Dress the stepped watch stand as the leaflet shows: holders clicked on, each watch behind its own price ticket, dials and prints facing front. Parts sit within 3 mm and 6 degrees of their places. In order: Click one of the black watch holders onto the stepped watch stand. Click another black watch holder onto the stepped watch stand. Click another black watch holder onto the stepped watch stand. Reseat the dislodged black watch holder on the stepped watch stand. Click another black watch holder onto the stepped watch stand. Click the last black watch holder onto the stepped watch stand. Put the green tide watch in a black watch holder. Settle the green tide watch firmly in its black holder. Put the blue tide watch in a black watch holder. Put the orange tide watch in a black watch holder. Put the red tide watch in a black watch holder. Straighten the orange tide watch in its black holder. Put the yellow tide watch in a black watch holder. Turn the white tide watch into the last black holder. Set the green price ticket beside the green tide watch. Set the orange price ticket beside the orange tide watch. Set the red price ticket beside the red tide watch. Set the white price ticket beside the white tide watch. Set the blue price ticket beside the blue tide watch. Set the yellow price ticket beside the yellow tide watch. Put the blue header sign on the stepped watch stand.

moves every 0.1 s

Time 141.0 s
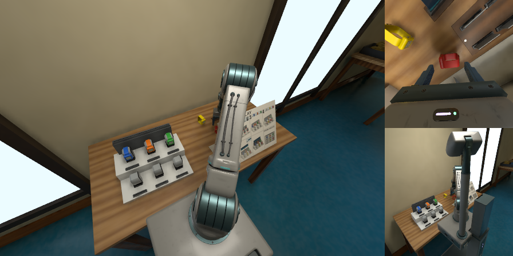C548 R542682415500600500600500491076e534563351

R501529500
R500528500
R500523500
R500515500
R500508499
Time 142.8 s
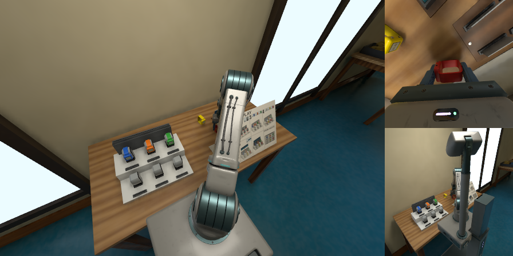C549 R542692415500600500600500494060e534570355

R496461496500497500500
R494448494500496500500
R492441493500494500500
R488442488500491500500
R483447484500488500500
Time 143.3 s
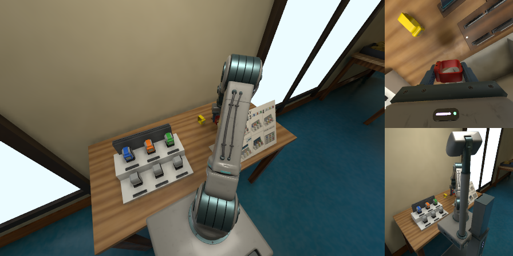C548 R538665411500600501600500505060e531553343

R475459476499481500500
R466471469499475500500
R459484462499470500500
R455492458500467500500e491477470
R454496455500465500500
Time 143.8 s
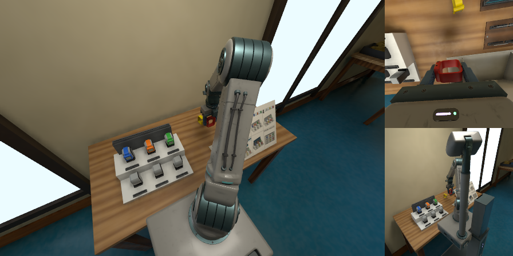C548 R520654393501600501586499551060e526539327

R454497455500465500500
R452498455499464500500
R452498455499464500500
R453498455499465500500
R454497455500465500500
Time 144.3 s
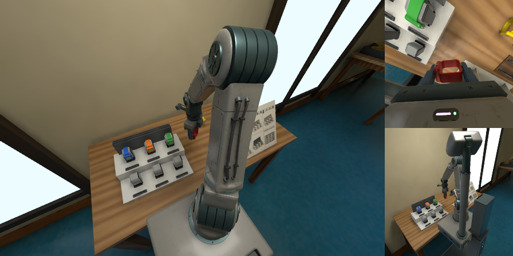C548 R496653369501600501539499592060e519531314

R453497455499465500500
R453498455499465501500
R454500456499465501500
R456502457499466501500
R460511461500470500500
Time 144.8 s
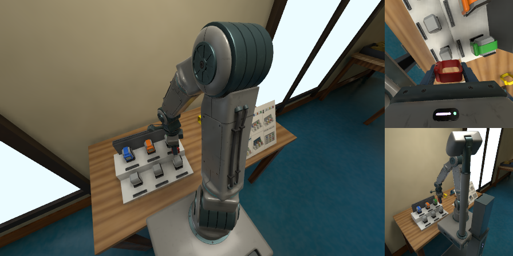C548 R473653346500600501478499598060e513527304

R466522468500474500500
R475536477499481500500
R485544486499489501500
R493543493500495501500
R498535497
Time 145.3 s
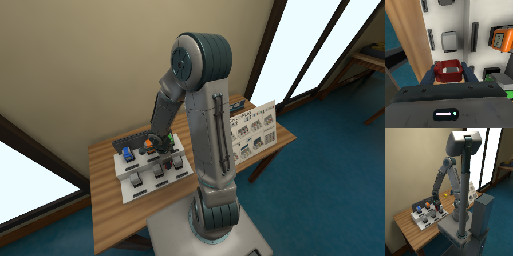C549 R464672337500600501456499590060e502534318

R500522499
R500511500500500500500
R500503501
hold
hold
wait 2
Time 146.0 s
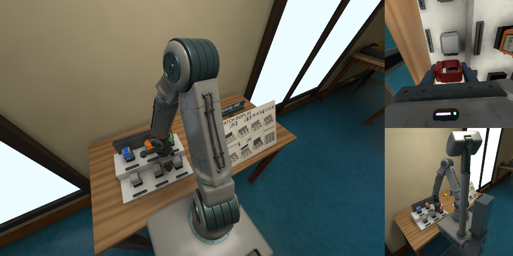C548 R464677337500600501455499590060e497537322

R500506502
R500513504500501499500
R501517504
R503517503
R507512503
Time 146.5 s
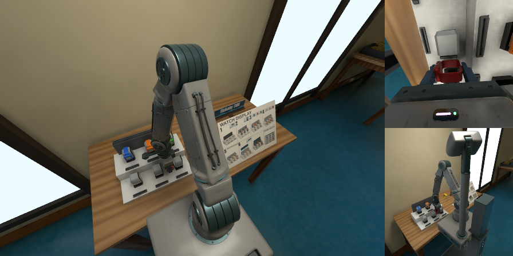C548 R465684339501600501456500590060e492541326

R510507504
R512502505
R511500505
R507500503
hold
